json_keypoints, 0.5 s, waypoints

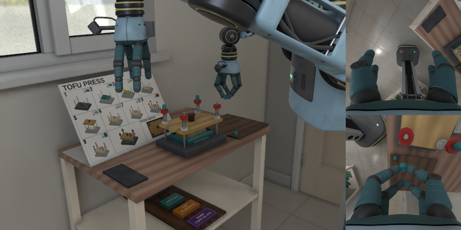R 255 -457 174, 0 0 -100, 84 -54 0, 10, tips 19 -13 131, 19 14 131, -19 7 131, -19 -5 131. L 495 86 347, 0 0 -100, 0 -100 0, 112, tips 19 66 131, 19 -66 131, -19 -66 131, -19 66 131. Base. Camera 335 778 489, 11 -95 -31, -99 -10 -3
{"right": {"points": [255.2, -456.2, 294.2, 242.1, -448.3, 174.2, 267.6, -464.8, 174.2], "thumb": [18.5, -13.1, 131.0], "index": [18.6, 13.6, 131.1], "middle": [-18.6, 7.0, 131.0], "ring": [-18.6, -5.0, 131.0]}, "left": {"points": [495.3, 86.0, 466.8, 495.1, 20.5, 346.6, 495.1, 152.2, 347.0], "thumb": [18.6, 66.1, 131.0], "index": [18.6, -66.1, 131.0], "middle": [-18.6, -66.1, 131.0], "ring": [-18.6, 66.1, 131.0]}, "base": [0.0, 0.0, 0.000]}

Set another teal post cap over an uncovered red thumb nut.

{"right": {"points": [284.9, -421.6, 309.5, 275.9, -416.2, 189.5, 293.2, -426.2, 189.4], "thumb": [18.5, -8.2, 129.3], "index": [18.6, 4.9, 128.1], "middle": [-18.6, -0.1, 127.7], "ring": [-18.6, 2.9, 127.8]}, "left": {"points": [495.4, 86.0, 466.8, 495.0, 20.5, 346.7, 495.0, 152.2, 347.0]}, "base": [0.0, 0.1, 0.001]}
